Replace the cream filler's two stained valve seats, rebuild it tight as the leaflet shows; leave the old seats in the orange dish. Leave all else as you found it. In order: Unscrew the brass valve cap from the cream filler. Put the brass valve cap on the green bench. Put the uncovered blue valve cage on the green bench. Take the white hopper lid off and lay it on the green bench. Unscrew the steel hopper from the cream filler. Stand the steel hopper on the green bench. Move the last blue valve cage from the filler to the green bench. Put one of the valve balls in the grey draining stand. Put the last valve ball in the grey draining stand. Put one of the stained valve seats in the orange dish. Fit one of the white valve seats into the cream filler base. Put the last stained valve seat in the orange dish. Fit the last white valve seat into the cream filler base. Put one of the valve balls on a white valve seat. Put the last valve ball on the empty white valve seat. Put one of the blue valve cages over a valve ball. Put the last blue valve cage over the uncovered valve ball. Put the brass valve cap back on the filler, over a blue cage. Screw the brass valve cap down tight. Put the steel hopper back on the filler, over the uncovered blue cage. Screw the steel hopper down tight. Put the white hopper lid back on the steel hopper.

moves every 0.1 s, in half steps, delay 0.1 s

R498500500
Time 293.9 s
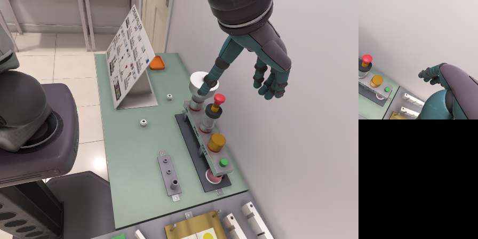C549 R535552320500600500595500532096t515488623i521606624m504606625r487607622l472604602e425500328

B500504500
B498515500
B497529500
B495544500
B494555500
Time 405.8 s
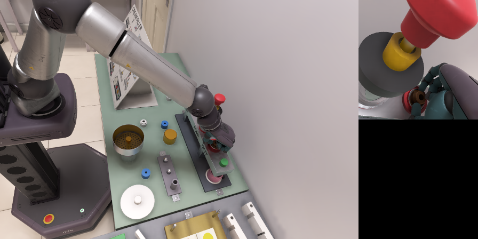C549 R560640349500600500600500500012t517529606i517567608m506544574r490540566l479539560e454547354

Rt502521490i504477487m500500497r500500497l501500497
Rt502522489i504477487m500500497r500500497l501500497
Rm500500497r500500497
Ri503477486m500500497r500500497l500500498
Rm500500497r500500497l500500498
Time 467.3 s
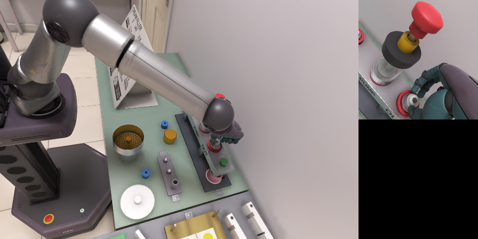C549 R560632349500600500581500559020t515529624i524565625m507563625r490540566l479539559e458551351

R498508500t501507498i499497499m500496499r500500499
R498516500t500501500i500499500m499500500r500500501
R498520502t501511497i499495499m499495498r500500499l500500499
R498522502t500505499i500498500m500497499r500501498l500501498
R498524502r500500497
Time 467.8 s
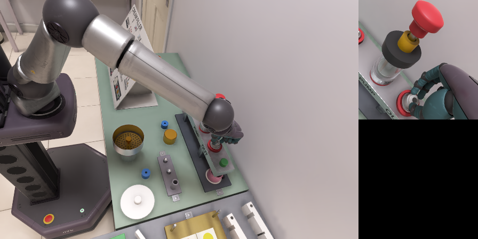C549 R560633349500600500581500558010t515535624i523560625m506560624r490540566l479539559e459552350

R498522502t500504499i500499499r500500497l500501498
R496522501r500500498
Ri500499500l500500498
R498518502t501504499m500498500l500500499
R498504502t500501500i500499500m500499500l500500501
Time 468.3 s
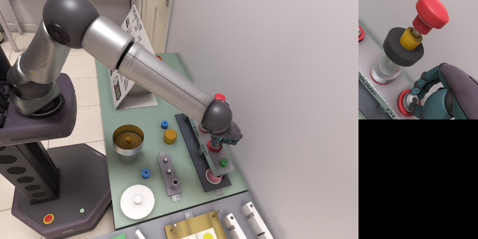C549 R560634349501600500581499558011t515534624i524560625m506561625r490540562l478540556e459552350

R498488502t500499500i500501500m500501500r500500501l500500501
R498470502t500497500i500503500m500503500
R496458501t500495500i500506500m500506500
R496458499t500489500i500510500m500510500r500500502l500500501
R496472499t500491501
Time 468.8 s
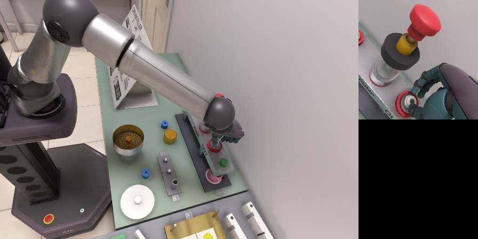C549 R560630349500600500581500559022t515529624i524565625m506566625r490540563l478540557e458551351

Rt500493501i500506501m500506501r500500502l500500501
Rr500500502l501500501
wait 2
Rt500499500i500502500m500499499
Rt500492501i499510502m499491495
Rt500480501i496522501m499476477
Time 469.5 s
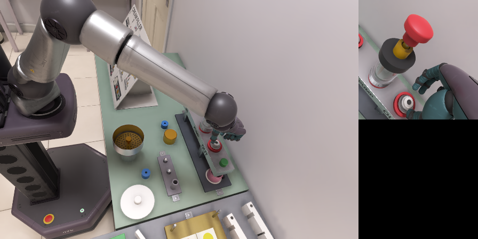C549 R560628349500600500581500559036t515521625i524573626m506571625r490540566l479540558e458550351

Rt500471499i493529498m499475462l500499501
Rt500474497i496524496m499483461
Ri497515497m500494473
Ri496505498m501497490
Rm501499494
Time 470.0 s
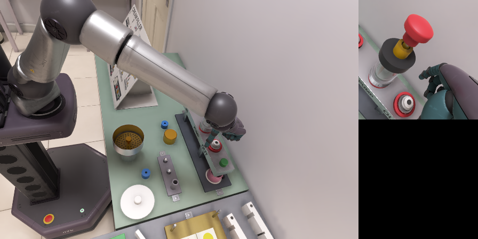C549 R560628349500600500581500559070t514490623i518606624m506544579r490540566l479539559e458550351

Ri497500500m501500496
hold
hold
hold
hold
